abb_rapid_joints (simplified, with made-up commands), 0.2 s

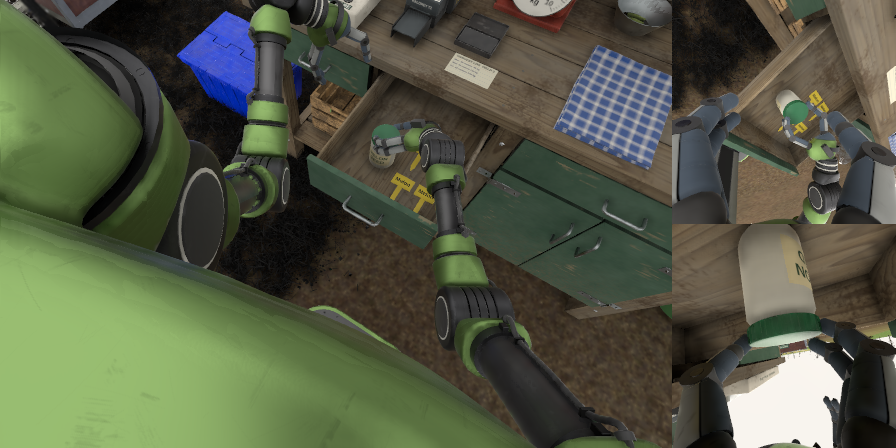R joints -31 26 61 4 -30 -116, 632 221 113, 10 78 -62, -97 21 10, 65, tips 0 -43 146, 12 44 147, -12 35 146. L joints 28 27 96 54 -95 126, 630 365 274, 21 -21 -95, 67 -68 30, 98, tips 0 58 145, 12 -57 147, -12 -57 147. Torso joints 602. Camera 82 33 873, 31 20 -93, 54 -84 0
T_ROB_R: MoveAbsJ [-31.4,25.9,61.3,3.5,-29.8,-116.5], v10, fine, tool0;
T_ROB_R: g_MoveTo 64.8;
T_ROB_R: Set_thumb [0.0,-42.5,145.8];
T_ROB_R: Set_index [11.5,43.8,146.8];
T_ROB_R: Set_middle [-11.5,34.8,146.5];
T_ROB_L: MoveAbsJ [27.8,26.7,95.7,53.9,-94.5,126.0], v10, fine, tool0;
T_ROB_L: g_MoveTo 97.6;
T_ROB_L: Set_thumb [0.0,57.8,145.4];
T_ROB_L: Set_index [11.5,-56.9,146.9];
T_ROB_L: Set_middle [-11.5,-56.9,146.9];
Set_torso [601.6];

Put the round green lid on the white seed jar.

T_ROB_R: MoveAbsJ [-31.4,25.9,61.2,3.5,-29.8,-116.5], v10, fine, tool0;
T_ROB_R: g_MoveTo 49.8;
T_ROB_R: Set_thumb [0.0,-38.0,145.3];
T_ROB_R: Set_index [11.5,36.6,146.6];
T_ROB_R: Set_middle [-11.5,34.5,146.4];
T_ROB_L: MoveAbsJ [27.0,26.0,96.5,52.3,-93.6,126.9], v40, fine, tool0;
T_ROB_L: g_MoveTo 97.9;
T_ROB_L: Set_thumb [0.0,58.0,145.9];
T_ROB_L: Set_index [11.5,-57.2,146.8];
T_ROB_L: Set_middle [-11.5,-57.2,146.8];
